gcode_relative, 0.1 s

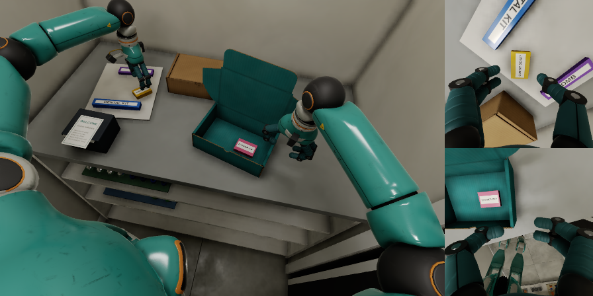R 553 -33 152, 12 12 -99, 25 -97 -8, 44, tips 0 -31 130, 12 30 131, -12 30 131. L 488 535 80, -1 1 -100, 16 99 0, 61, tips 0 39 146, 12 -39 146, -12 -39 147. Base. Camera 156 -113 667, 45 32 -83, 66 -75 7

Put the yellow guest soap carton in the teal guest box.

T2 G91 G1 X0.4 Y1.5 Z-11.0 A0.0 B0.0 C0.0 S59.3
T2 M100 (index) 0.0 1.2 0.1
